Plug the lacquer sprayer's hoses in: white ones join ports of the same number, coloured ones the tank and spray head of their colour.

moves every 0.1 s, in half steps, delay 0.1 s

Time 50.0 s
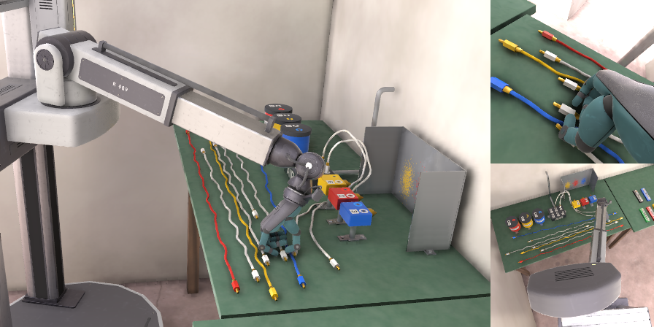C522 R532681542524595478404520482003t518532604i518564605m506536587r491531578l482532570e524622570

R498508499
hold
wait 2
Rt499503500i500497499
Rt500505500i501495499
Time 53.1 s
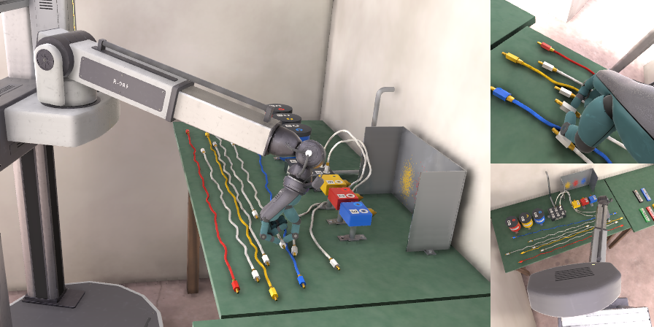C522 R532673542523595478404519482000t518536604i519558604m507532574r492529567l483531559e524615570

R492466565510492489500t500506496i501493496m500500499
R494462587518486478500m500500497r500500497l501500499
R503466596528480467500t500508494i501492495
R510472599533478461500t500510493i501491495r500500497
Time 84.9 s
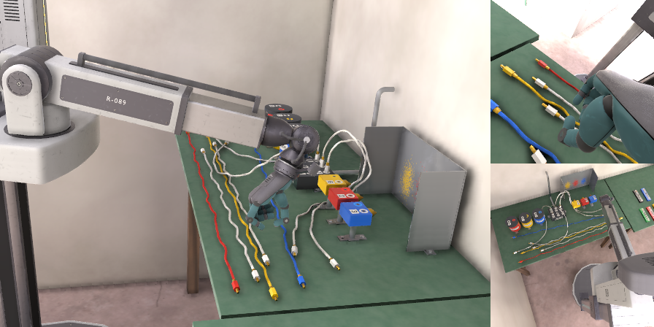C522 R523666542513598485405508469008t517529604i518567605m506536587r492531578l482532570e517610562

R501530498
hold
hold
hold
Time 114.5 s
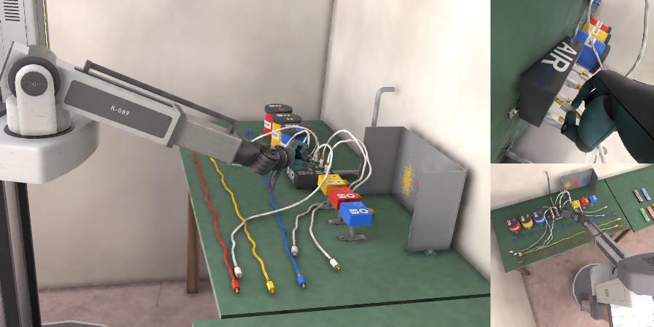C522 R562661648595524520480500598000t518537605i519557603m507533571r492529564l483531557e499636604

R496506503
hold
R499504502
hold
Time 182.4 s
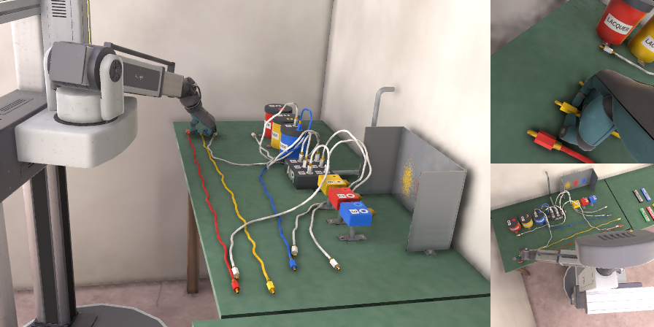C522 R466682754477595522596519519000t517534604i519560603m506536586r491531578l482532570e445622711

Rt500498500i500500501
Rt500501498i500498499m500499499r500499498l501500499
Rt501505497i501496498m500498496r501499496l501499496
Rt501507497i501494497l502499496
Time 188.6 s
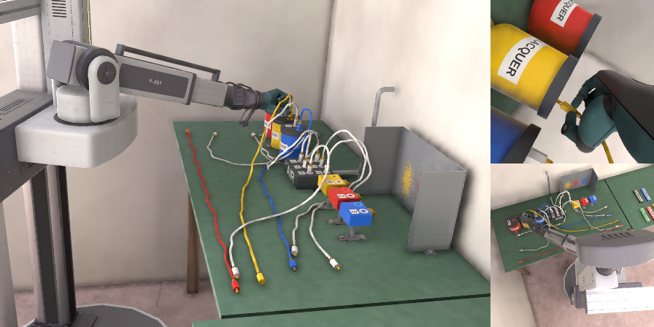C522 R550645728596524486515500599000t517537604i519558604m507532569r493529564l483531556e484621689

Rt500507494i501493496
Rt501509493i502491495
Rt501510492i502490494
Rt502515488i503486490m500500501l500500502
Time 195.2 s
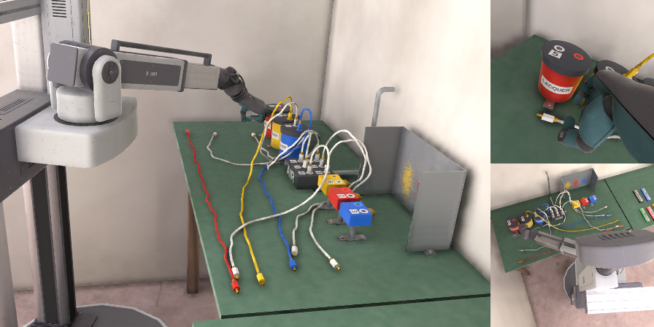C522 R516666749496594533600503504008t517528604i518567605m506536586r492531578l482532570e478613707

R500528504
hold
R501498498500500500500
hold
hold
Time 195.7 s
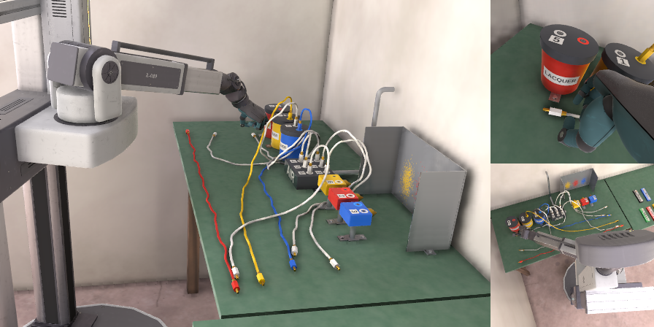C522 R516670750493594534600507501008t517528604i518567605m506536586r492531578l482532570e479616708

R503518513500498500500
R503538524500494500500
R504544522
R504542511500496500500
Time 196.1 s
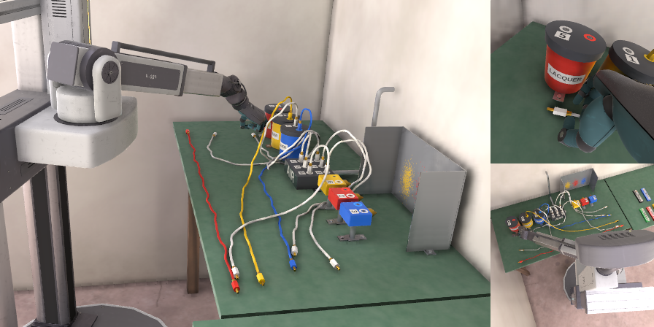C522 R516675753492594534600507503008t517528604i518567605m506536586r492531578l482532570e480621712

R503534504
R501524498
R501510498
hold
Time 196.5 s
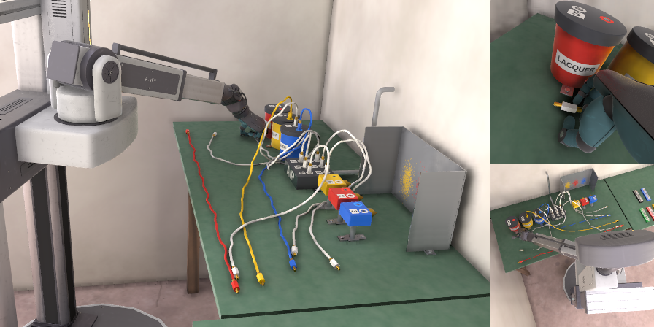C522 R516682755492594534600507504008t517528604i518567604m506536586r492531578l482532570e480626712

hold
Rt500503500i500498501
Rt500504500i500496501
Rt500504500
Rt500503500i500496500
Ri500496500
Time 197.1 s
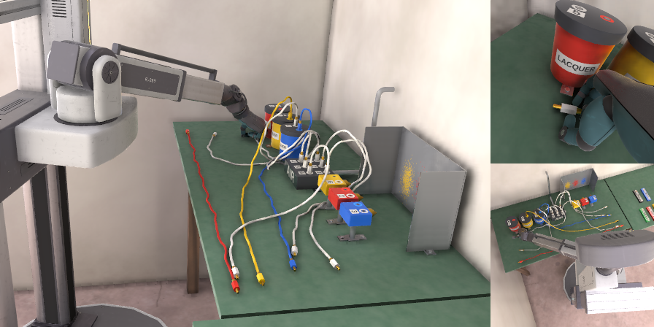C522 R516682755492594534600507504002t517532604i518563604m506536586r492531578l482532570e480626712

Rt500502500i500496500
Rt500499499i500499500
Rt501502498i501497499m500500498r500499498l501500499
Rt501506496i501495497m500498496r500499496l501499496
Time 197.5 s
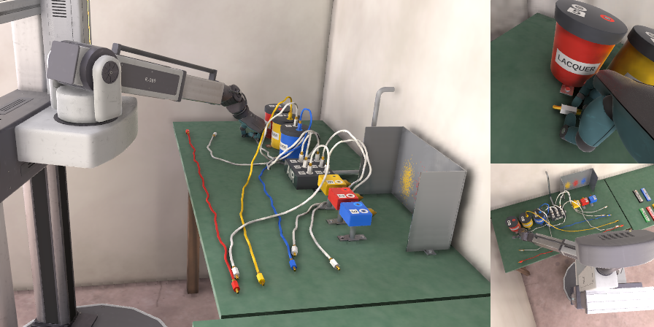C522 R516682755492594534600507504001t517533604i519560604m506536586r492531578l482532570e480626712

Rt501507496i501494496m500498496l502499496
R501496498t500506497i501493497m500498496r500499496l502499496
R502486496t500504499i501496499m500498496r500499496l502500496
R502478496t499502499i500498500m500499496r500499496l501499496
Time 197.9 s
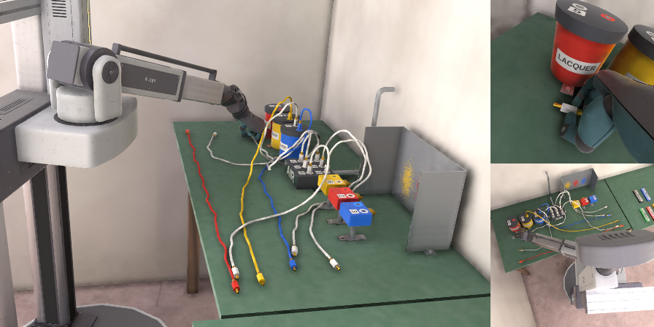C522 R516681755492594534600507504000t518535603i519558603m506534582r492530574l483531565e480625712

R501474498m500499496r500499496
R503472499t500502498i500498499m500499496r500499496l500500498
R503468499t500503498i501496498m500499496r500499496
R501472498
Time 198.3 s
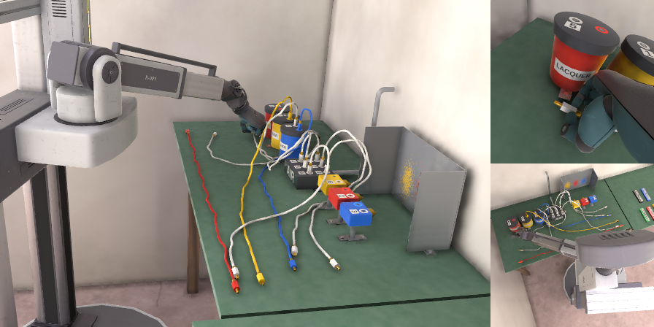C522 R516676755492594534600507504000t518535604i519559604m506533577r492529570l483530561e480620712

R501484498
hold
hold
hold
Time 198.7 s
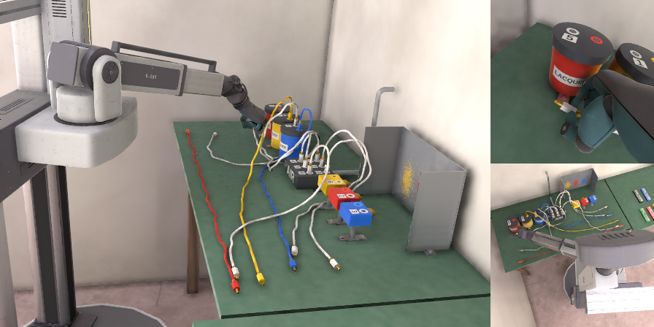C522 R516673755492594534600507504000t518536604i519559604m506532575r492528568l483531560e480618712

R499462497t500505497i501494497m500501499r499501498l501500500
R494424495499498497500t500506496i501493496m500500498r499500497l500500499
R477408488494488486500t500507496i501493496m500500497l500500498
R462408486488476474500t501509495i502491495m500500497r500500496
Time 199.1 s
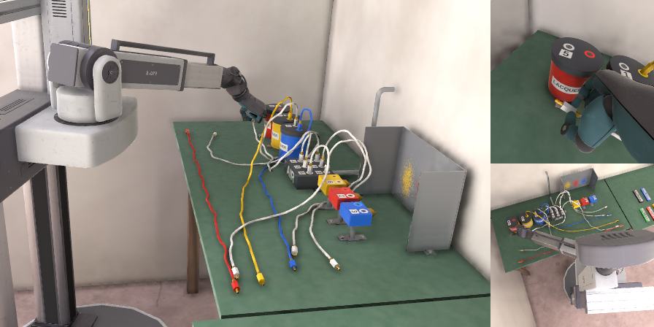C522 R514660754495595532600503508000t518536604i519558603m507532573r492529567l483531559e477608710

R454416484486466466500t501510494i502490494l501500499
R454428484483464462500t501512493i502489494
R457438483480464461500t501514491i502488492m500500499r500500497
R462440481479466458500t501516490i503487492
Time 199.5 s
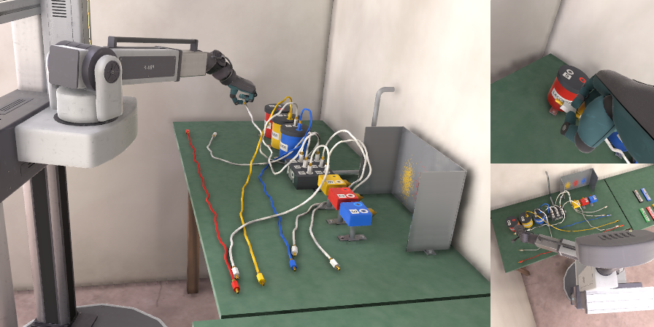C522 R504642749518597519589476538000t518536605i519557603m507533570r492528565l483531557e462598704

R473442478477468457500t501516489i503487491
R487446473474470458500
R511456470472474459500
R534466468470478458500
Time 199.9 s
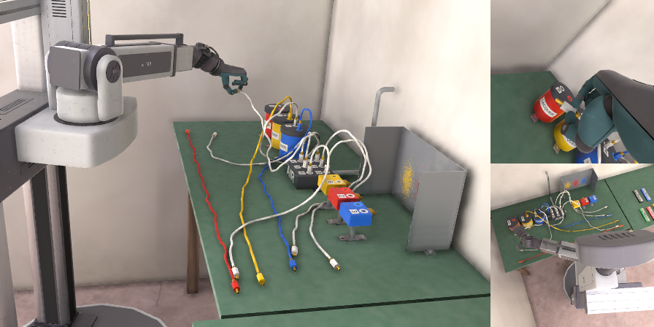C522 R503632744542590508571462559000t518536605i519557603m507533570r492528564l483531557e454594697

R549480473467482459500
R556488481465484458500
R564494488463484459500
R566498493460484460500
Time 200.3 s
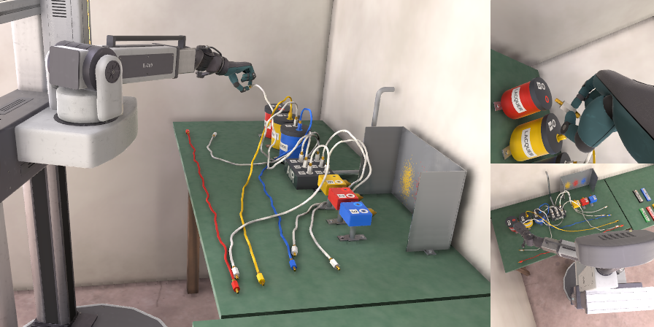C522 R516628740568573494549461578000t518536605i519557603m507533570r492528564l483531557e459597696

R568502498459486461500
R572504500458488463500
R574508504457488465500
R577516503457488465500
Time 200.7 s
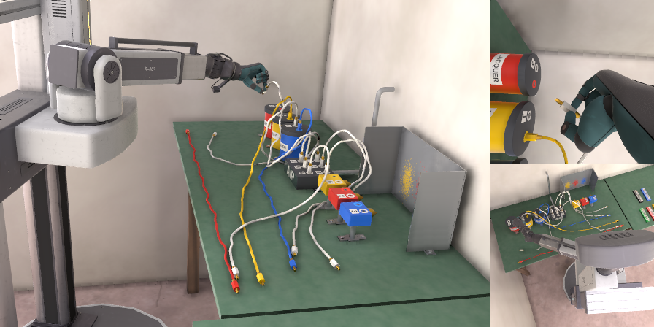C522 R531629740586547482531478592000t519536605i519557603m507532570r492528564l483531557e469603700

R576530500457490469500
R569542497461492476500
R553548493474496485500
R533544492489498495500
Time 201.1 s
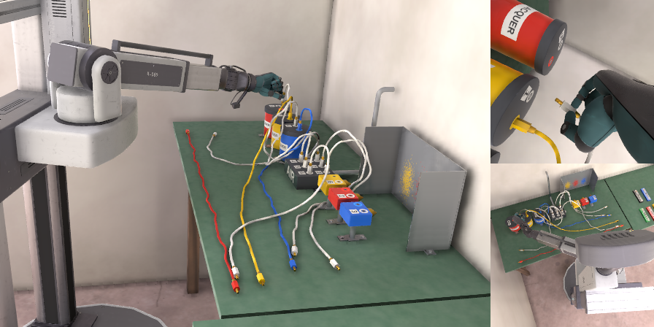C522 R546636740594525477524499597000t519536605i519557603m507532570r492528564l483531557e480614703

R514526494t500515489i502489493l500501500
Rt500513490i502490494
Rt499511492i501492496
Rt499508494i499495498m500500499l501500500
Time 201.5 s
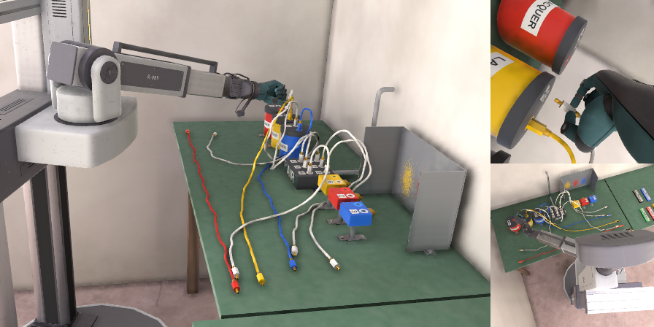C522 R548640739594524477523500597000t518537605i520557603m507533570r492529564l483531556e481617703

hold
Ri501494497
Rl501500501
hold
hold
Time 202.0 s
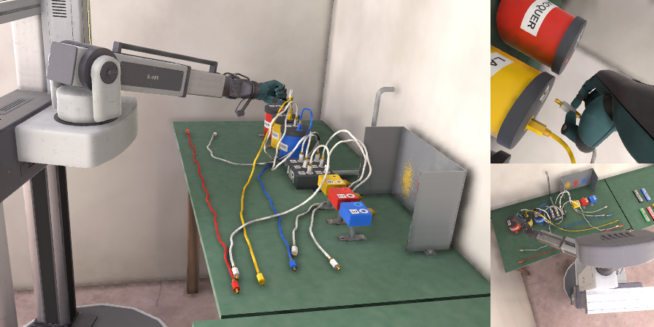C522 R548640739594524477523500597000t518537605i519557604m507532569r492528563l483531556e481617703

R504510496
R507520495
R506518496
R504512497
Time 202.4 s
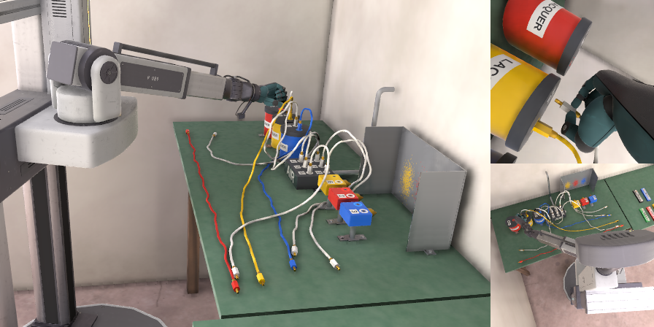C522 R548643739594524477523500597000t518537605i519557604m507532569r492528563l483531556e482620702

R502508496
R501506498
R499506502
R496506503
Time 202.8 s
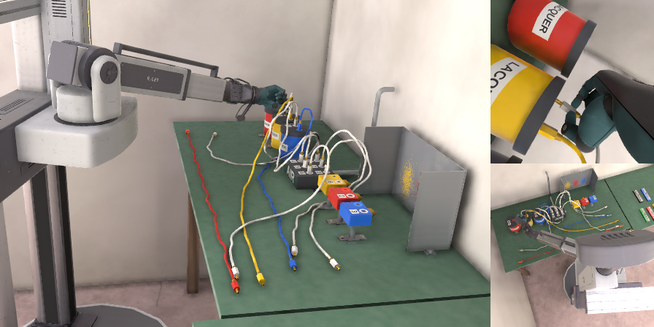C522 R548644739594524477523500597000t518537605i519557604m507532569r492528563l483531556e482621703

hold
Rt501509493i501492496
Rt502511492i502491494
Rt502512491i503489493
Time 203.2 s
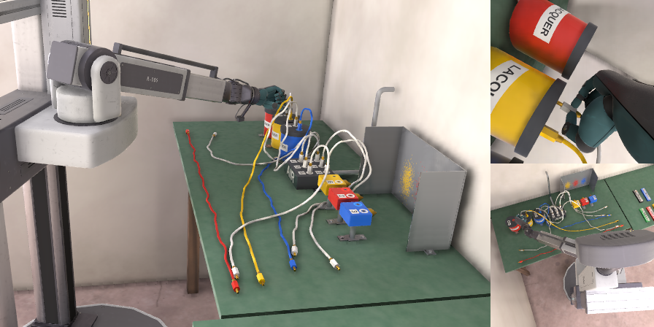C522 R548645739594524477523500597000t517537605i519558604m507532569r492528563l483531556e482621703

Rt502514490i503488492
R500502500t503518486i504484489m500500501r499501500l500500502
R500504500t504527476i506477479m500500502
R498506499t505530471i507474474m500500501
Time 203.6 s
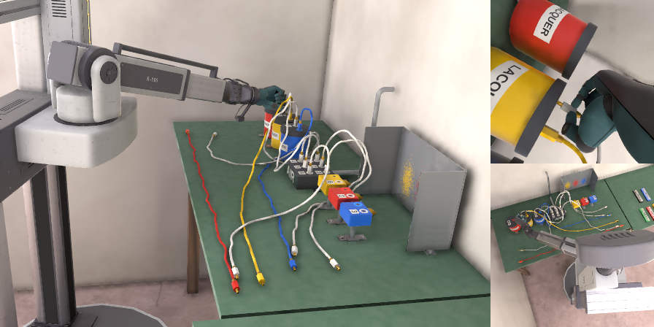C522 R548645739594524477523500597000t517537605i519557604m507532570r492529564l483531557e482622703

R501510498t506531469i508473472
R502512496l501500500
R503514495t506531469r500500498
R504516496m500500499
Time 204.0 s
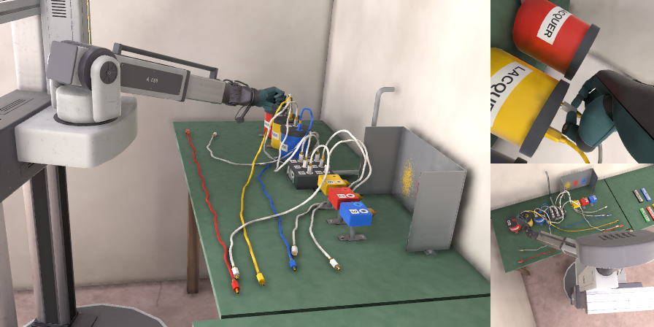C522 R547646739594524477523500597000t517538604i519558604m507532571r492529564l483531557e482623703

R504518496
R504520496
R504520496t508529472i508471471
R504520496
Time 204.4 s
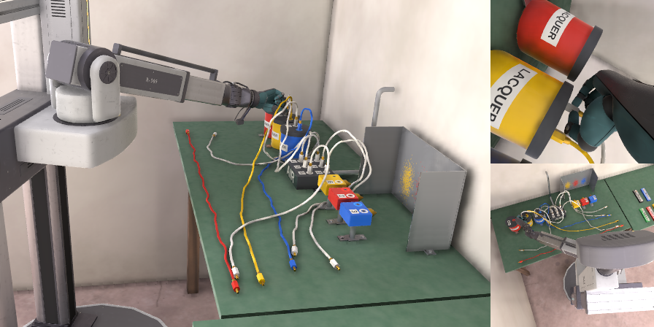C522 R547648738594524478523500597000t514540604i519560603m507532570r492529564l483531557e482624702

R504516496
hold
hold
R504506497t508525477i507472475l501500500
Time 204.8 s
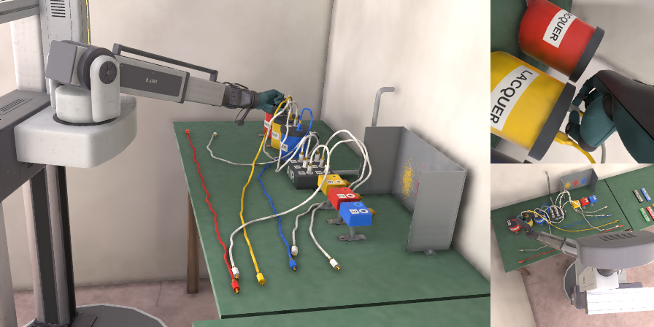C522 R547648738594524478523499597000t514540603i519560603m507532570r492529564l483531557e482625703

R503498499t507522481i506474480m500500499r500499498l501500499
R503490499t506519485i505477484m500499498r500499497l501500498
R505482498t505515489i504481488
R508476497t503511492i502486492m501499498r500500497l500500498
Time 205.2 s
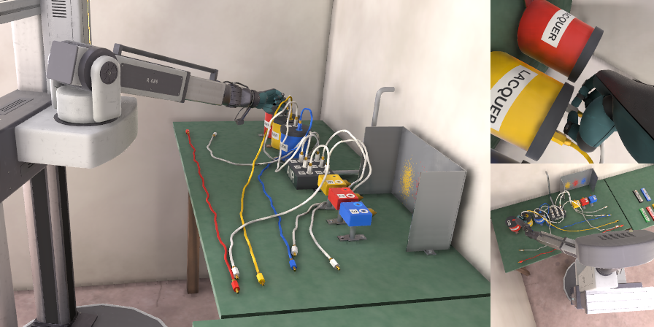C522 R548648739594525478523500597000t517538605i519558604m507532568r492528562l483531555e482623703

R511472496t501507494i501491495r500500498
R509476496t499506495i501494497m500500501r499500500l500500501
Ri500495498m500501502
Rt500504498r500501501l501500503
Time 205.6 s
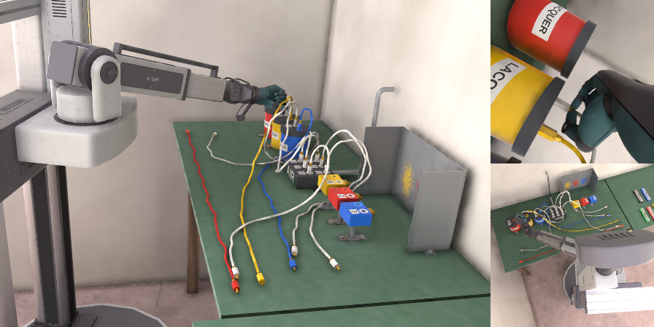C522 R548644739594524478523500597000t518538603i520555602m507532569r492528562l482531555e482621703

Rt500503499i500497499m500501503r500501501l501500503
Rm500501505r500501503l501500505
Rt500504498m499501507r499501505l501500507
Rm499501508r499501506l501501507
R507502495m499501507r499501505l500501506
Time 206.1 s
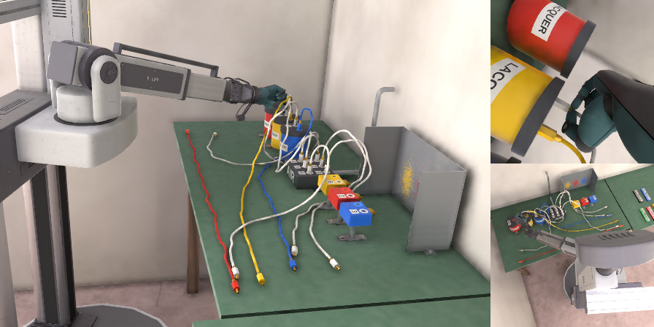C522 R548644739594524478523500597000t518538603i519555602m507533576r492529569l483531561e482621703

R508508493m500501505r500501503l500501505
R508512493m500501503r500500502
R509512491m500501502r500500501
R509512491
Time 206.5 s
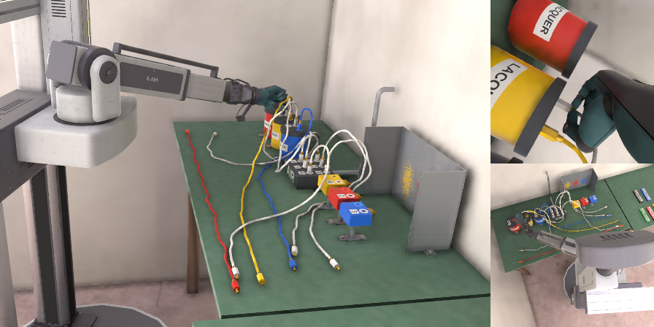C522 R548645739594524478523500597000t517539603i519556602m507534581r492530573l482531565e482621703

hold
hold
R504506496t501502499i501496499m500500501l500500502
R502500496500500500500t501497501i500502501m500501503r500500502l500501502
R502500496t501492502i499508502r500501503l500500504
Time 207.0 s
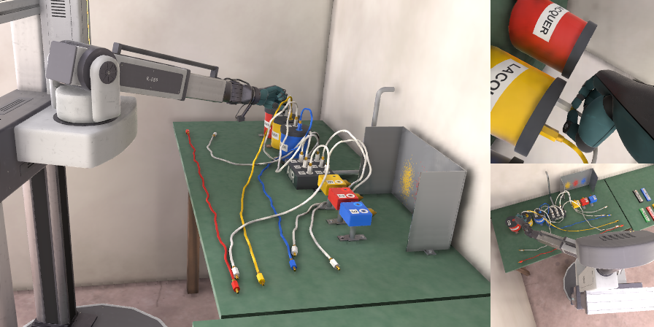C522 R548645739594525478523499597000t517539603i519557603m507534582r492530574l482531566e482621703

R496498498t500490502i498510502m500501503r500501503l500501504
R471494503t500491502i498509502m500501503r500501502
R438486511t500496500l500501502
R417466519i500501500
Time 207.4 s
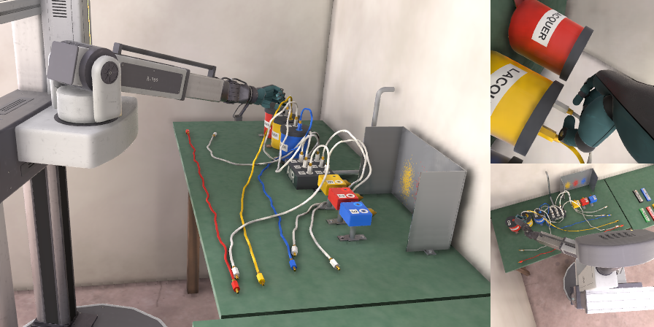C522 R541643740594524478523499597008t517528605i518567605m507536586r492531578l482532570e476620703

R414446519502500501500
R424422513511502505500
R434414507522504513500
R420452502536506527500
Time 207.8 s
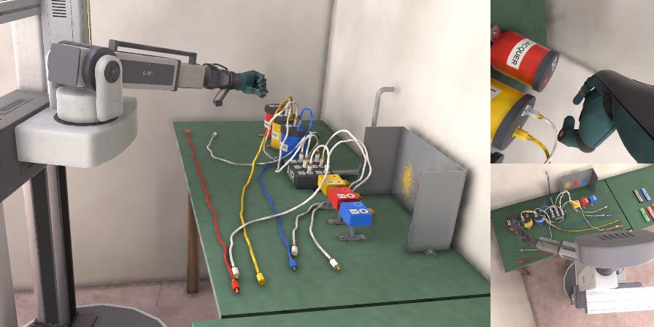C522 R522627744592534480525490596008t518529604i518567605m507536587r492532578l482532570e461606704

R402502500545510540500
R395530499549514549500
R401538497551520555500
R410540497550524557500
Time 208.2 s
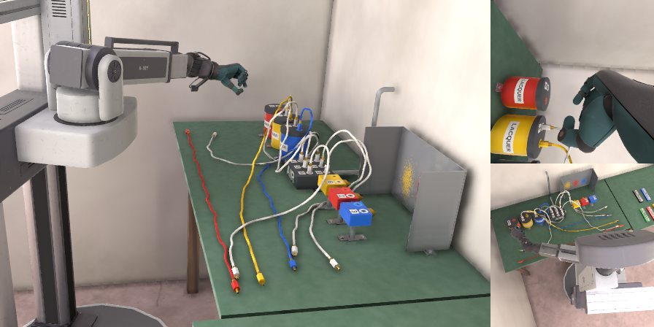C522 R501634744574566487541471587008t518529604i518567605m507536587r492532578l482532570e447601701

R414540497547526557500
R414542497545528558500
R414542497542532559500
R414542497536534561500
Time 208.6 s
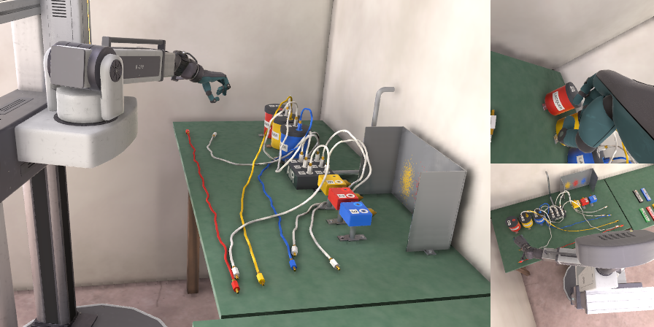C522 R481643744539592502570468564008t518529604i518567605m507536587r492532578l482532570e437600698

R411546498534536562500
R409550499528536559500
R411556500523536556500
R428564504515534550500
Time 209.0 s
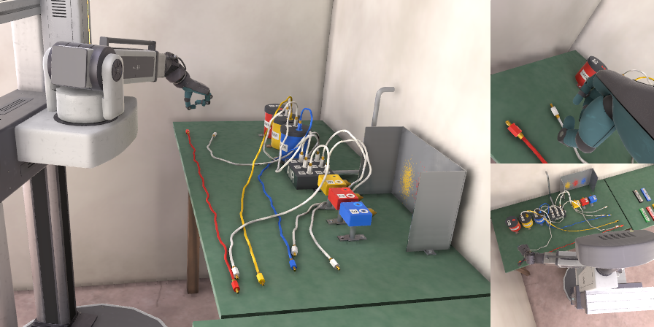C522 R459655745500598519593493537008t518529604i518567605m507536587r492532578l482532570e430603697

R452570511506528541500
R477566515502520528500
R494554513499512515500
R501530507
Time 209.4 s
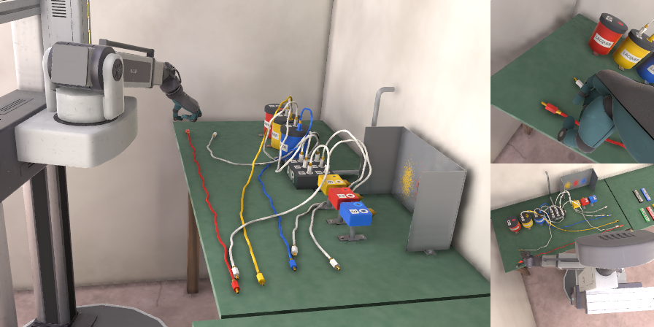C522 R452669748482596523597513521008t518529604i518567605m507536587r492532578l482532570e429611703

hold
R502498496499500502500
hold
R503498499
